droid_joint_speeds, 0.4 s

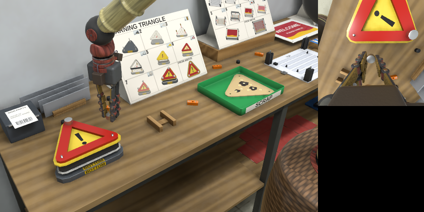R joints -25 35 25 70 0 50 -96, 660 296 106, 0 0 -100, 85 52 0, 24. Torso joints 231. Base. Camera -140 688 709, 67 -50 -55, -60 -80 -1

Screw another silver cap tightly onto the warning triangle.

[-0.23, 0.01, -0.05, -0.05, -0.01, 0.09, -0.91, 0.86, 0.000, 0.000, 0.000, 0.000]
